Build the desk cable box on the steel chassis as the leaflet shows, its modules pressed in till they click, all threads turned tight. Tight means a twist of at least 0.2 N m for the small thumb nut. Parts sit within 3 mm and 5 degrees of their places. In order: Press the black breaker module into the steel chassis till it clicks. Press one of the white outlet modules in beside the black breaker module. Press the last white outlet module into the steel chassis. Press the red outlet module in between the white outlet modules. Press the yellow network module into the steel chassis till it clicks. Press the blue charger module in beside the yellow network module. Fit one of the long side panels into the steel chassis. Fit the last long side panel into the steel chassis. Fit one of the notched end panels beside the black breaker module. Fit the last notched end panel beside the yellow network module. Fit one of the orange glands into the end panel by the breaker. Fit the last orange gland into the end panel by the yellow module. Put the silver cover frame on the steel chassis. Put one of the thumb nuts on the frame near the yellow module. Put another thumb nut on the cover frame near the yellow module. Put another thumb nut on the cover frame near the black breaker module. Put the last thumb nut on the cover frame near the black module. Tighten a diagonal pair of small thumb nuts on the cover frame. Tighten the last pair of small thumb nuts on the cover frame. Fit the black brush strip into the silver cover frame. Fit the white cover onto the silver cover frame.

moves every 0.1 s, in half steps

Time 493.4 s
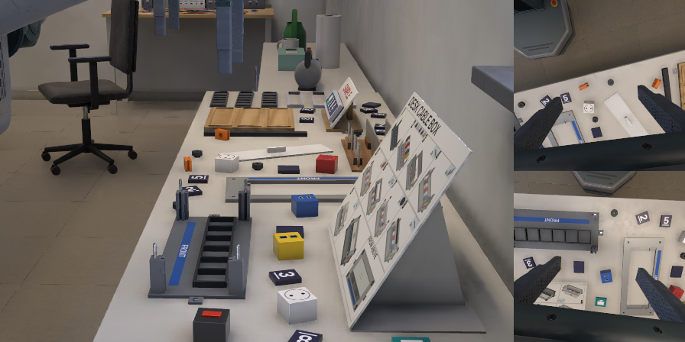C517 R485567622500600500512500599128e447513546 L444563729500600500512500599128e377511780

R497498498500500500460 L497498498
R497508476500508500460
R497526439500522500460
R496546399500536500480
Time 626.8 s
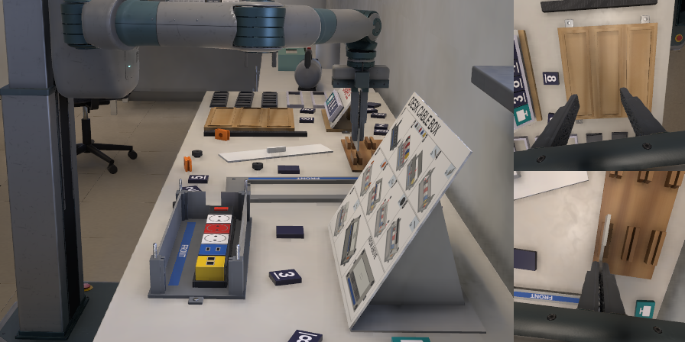C517 R556625712500600500600500500003e497551651 L498601840500600499400500492070e451529911

B485467501
B481459501
B478452500
B476447501
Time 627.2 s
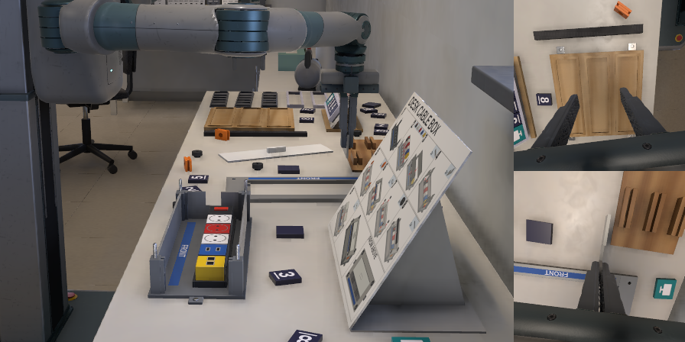C517 R547624694500600500600500500003e489551635 L489601822500600500400500492070e443528895

B475442501
B473438501
B471436501
B470435501
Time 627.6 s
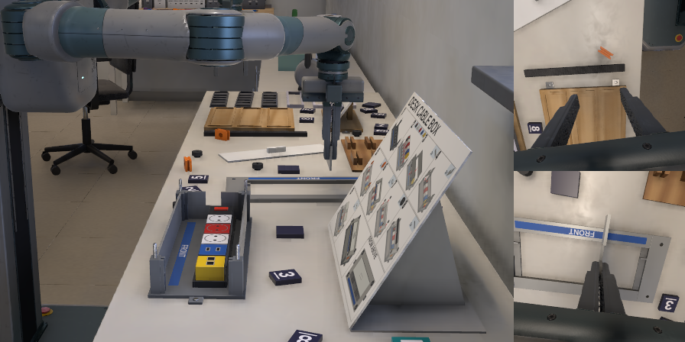C517 R537625672500600500600500501003e478551610 L478601800500600500400500491070e431528870

B471434501
B471435501
B472437501
B474441501
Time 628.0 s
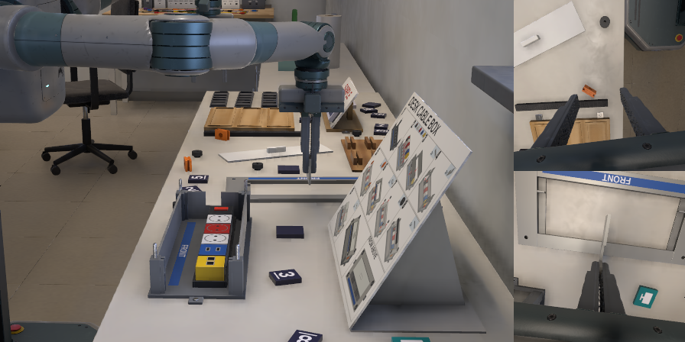C517 R524625645500600500600500501003e465551584 L465601773500600500400500491070e417529844

B476445501
B478451501
B481457501
B484465500
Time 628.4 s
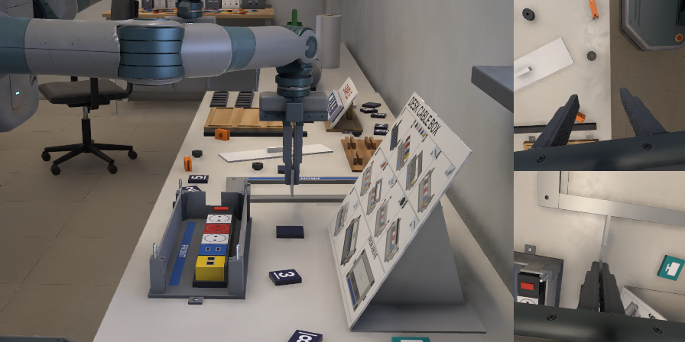C517 R515624625500600501600500501003e456551563 L455600752500600500400500491070e407529823

B488473500
B491481500
B495490500
hold
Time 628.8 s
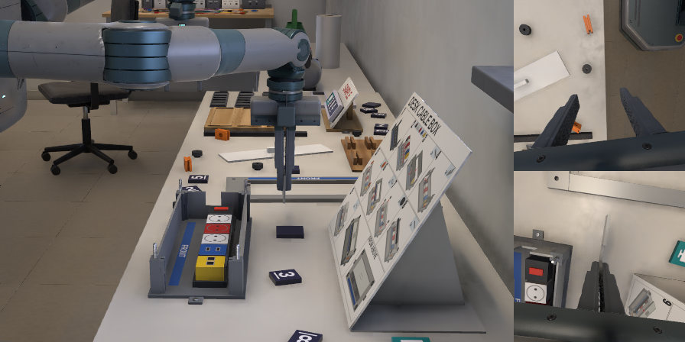C517 R511625616500600501600500501003e452551555 L451600743500600500400500491070e403529814

hold
hold
hold
hold
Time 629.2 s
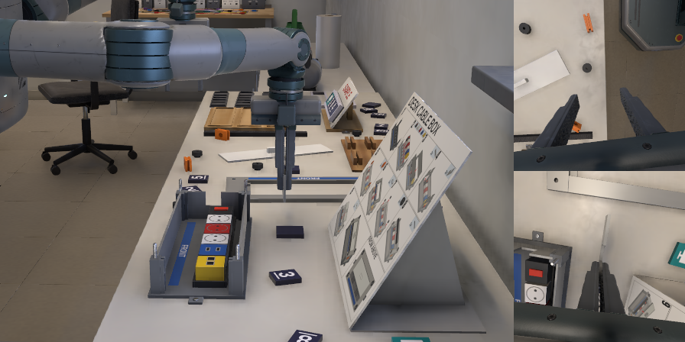C517 R511624617500600500600500501003e452551555 L451601744500600500400500491070e403529814

R477488459500520500500
R458476421500542500500
R438466380500562500500
R425458358502574501500
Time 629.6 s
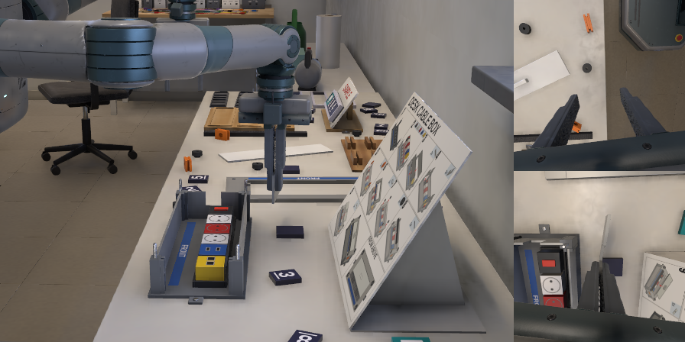C517 R506622607500600500599500484003e447550546 L451601744500600500400500491070e403529814

R417458347502580501500
R417458345502582501500
R415462344499584502500e389482384
R416464342499584502500
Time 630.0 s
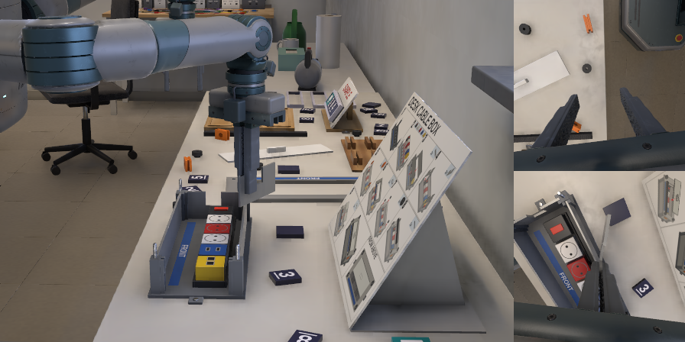C517 R494616583501600501583500444003e430547525 L451601744500600500400500491070e403529814

R413468342500584503500
R415472341502584501500
R415476341500584503500
R416480342499582502500
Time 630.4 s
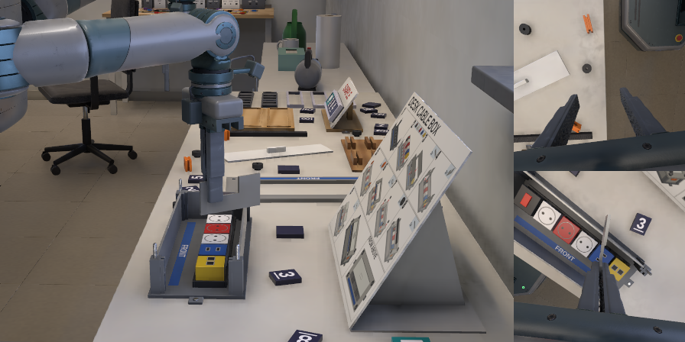C517 R479611555500600501543501410003e410547509 L451601744500600500400500491070e403529814

R419496351499580502500
R426516366499574502500
R445538404499560502500e424518468
R467550442499542502500e456512483
